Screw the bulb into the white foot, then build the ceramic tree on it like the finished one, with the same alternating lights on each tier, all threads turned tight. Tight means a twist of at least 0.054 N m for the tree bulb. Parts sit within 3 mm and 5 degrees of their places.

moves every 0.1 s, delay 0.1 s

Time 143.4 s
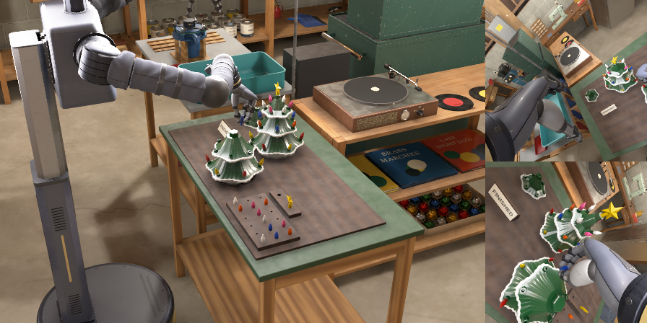C531 R495760755495595469575524561004t515536624i523555625m506555625r490542557l479542552e477696673 L462682816500600500407500464096t515512623i521394624m504394625r487393622l472396602e384675850

R493523500499497500500
R497518496
R499511496
hold
Rt499507498i500497499m500495498r500501499
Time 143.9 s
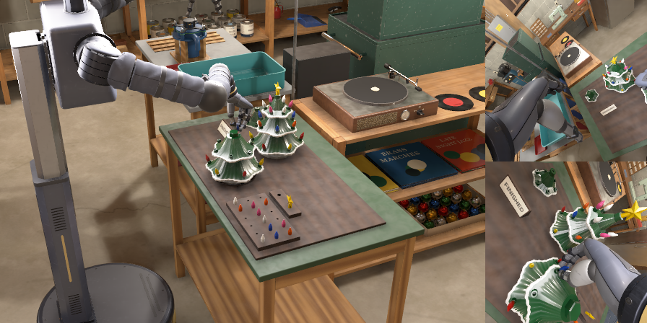C531 R492770755496594467573526563004t515536624i523555625m506555625r490542557l479542552e474701676 L462682816500600500407500464096t515512623i521394624m504394625r487393622l472396602e384675850

hold
hold
R500501499
R500503499
R499506499
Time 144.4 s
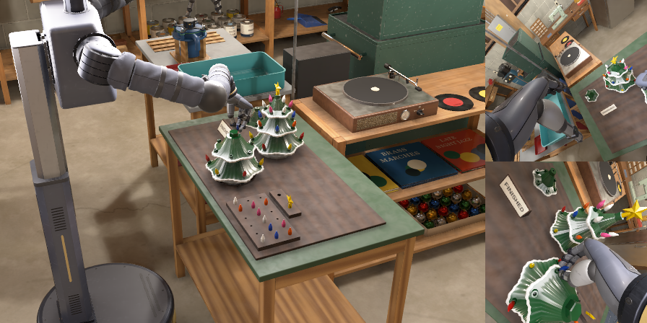C531 R492770755496594467573525563004t515536624i524555625m506556626r490543557l479542551e474701676 L462682816500600500407500464096t515512623i521394624m504394625r487393622l472396602e384675850

R499506498t499505498i499499499m500496498r500499501l500499501
R500504499i499499500
Rr500499502l500499502
hold
hold
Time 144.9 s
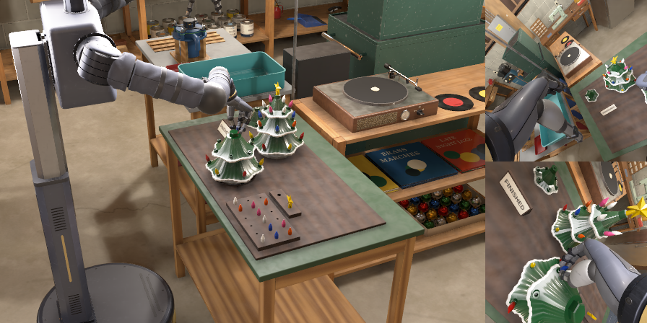C531 R492772754496594467573525563005t514536624i523555625m506556625r490542558l478541553e474702675 L462682816500600500407500464096t515512623i521394624m504394625r487393622l472396602e384675850

R499501499
R499503498
R500504498
R500504498
hold
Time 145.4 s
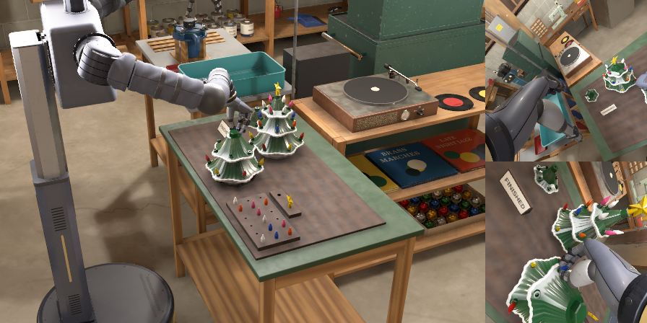C531 R492773754496594467573525563005t514536624i523555625m506555625r490542559l478541553e474703675 L462682816500600500407500464096t515512623i521394624m504394625r487393622l472396602e384675850

hold
Rt500504499m500497499
Rt500502500i500499500m500499500
R500500499t500499500i500501500m500501500
Rt500498500i500503500m500502500
R500500500t500497500i500504500m500503500
R500499500t500496500i500505500m500505500
R500497501i500505500m500506500r500499503l500499502
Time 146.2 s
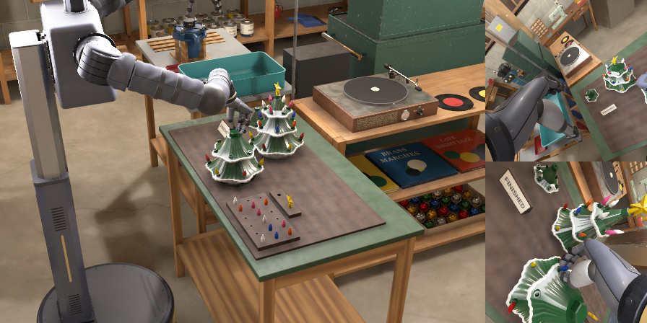C531 R492773754496594467573525563009t514533624i523558625m506557625r490542559l478541553e474703675 L462682816500600500407500464096t515512623i521394624m504394625r487393622l472396602e384675850

R500495502i500504500r500499505l501498503
R500491504t501499500
R501487504r500500504l501499503e503491502
R504486503501500500500r500500502e504489501
R507488499r500500502e503492497
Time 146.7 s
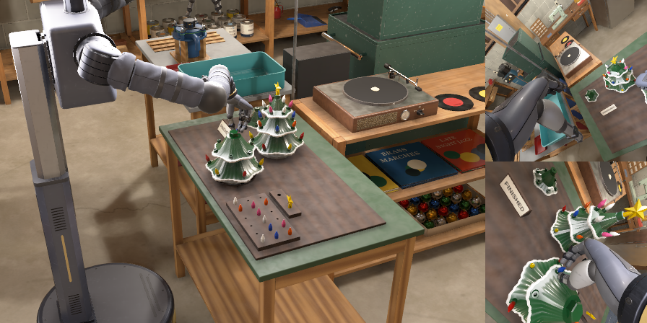C531 R492769755496594467573525563018t515530624i523563625m506563625r490541564l479539557e475700676 L462682816500600500407500464096t515512623i521394624m504394625r487393622l472396602e384674850

R515495489501502500500l500500501
R524500480503505500500
R532505472504508499500l500501501
R536508467505510499500
R536511464506510499500
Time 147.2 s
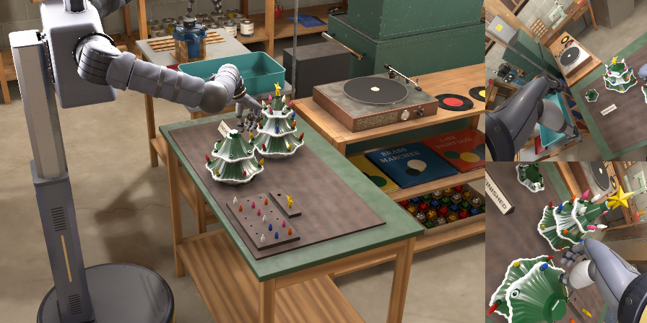C531 R502767748494596471577522559018t515530624i523563625m506563625r490541566l479539559e476699668 L462682816500600500407500464096t515512623i521394624m504394625r487393622l472396602e384674850

R534512462506510498500e497501469
R530512458505511497500e496500467
R524512454505511498500e493502464
R515512451506510498500e490503460
R508512450506510497500
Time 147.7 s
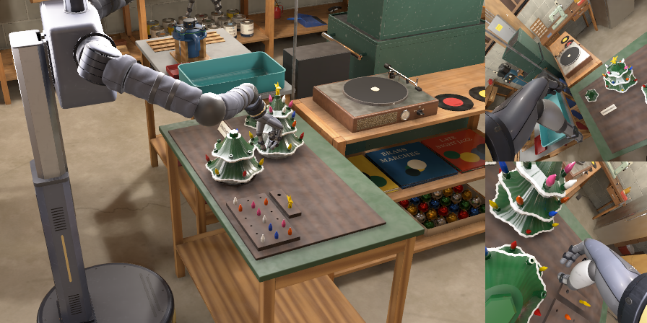C531 R520774727492598483588515544018t515530624i523563625m506563625r490541566l479539559e473701651 L462683816500600500407500464096t515512623i521394624m504394625r487393622l472396602e384675850

R500512449505511497500
R494512449505511497500
R490514450505511497500
R489517451504510497500
R490523456504510496500e480501472
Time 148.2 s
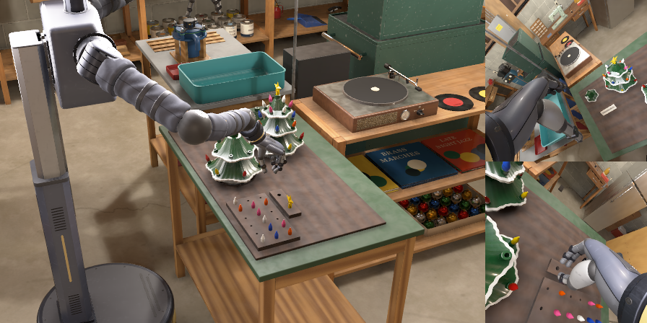C531 R520781699496600494596506527018t515530624i523563625m506563625r490541566l479539559e464702628 L462682816500600500407500464096t515512623i521394624m504394625r487393622l472396602e384675850

R491529464504509497500
R494531479502505498500
R498529491501502499500
R500523499
R500516500
